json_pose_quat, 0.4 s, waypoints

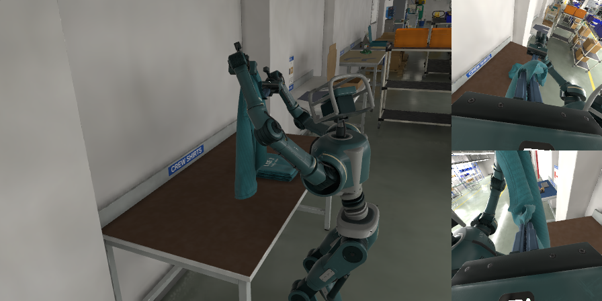R 430 -119 1374, -6 96 -27, 100 6 0, 2. L 424 97 1527, 21 -89 -40, -97 -23 0, 4. Base. Camera -243 1630 1829, 43 -83 -37, -90 -44 -5
{"right": {"position": [0.430, -0.119, 1.374], "rotation": [0.440, -0.546, -0.580, -0.414], "gripper": 0.002}, "left": {"position": [0.424, 0.097, 1.527], "rotation": [0.339, 0.655, -0.519, 0.431], "gripper": 0.004}, "base": [0.000, 0.000, 0.000]}

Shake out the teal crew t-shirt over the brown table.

{"right": {"position": [0.422, -0.130, 1.440], "rotation": [0.383, -0.605, -0.561, -0.415], "gripper": 0.000}, "left": {"position": [0.426, 0.107, 1.476], "rotation": [0.354, 0.639, -0.531, 0.429], "gripper": 0.000}}
